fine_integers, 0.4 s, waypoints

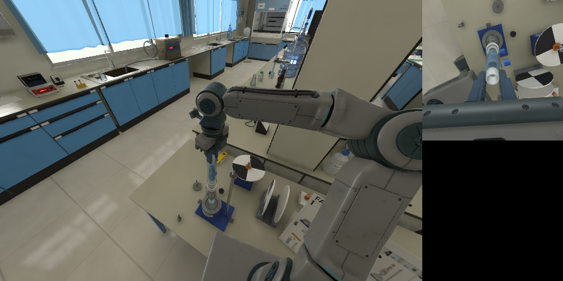R 319 287 457, 1 0 -100, 93 -37 1, 21. Base. Camera 2 178 843, 70 25 -67, 34 -94 0
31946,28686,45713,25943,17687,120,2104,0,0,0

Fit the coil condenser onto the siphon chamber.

31982,28659,42969,26102,17499,124,19,6,0,-6
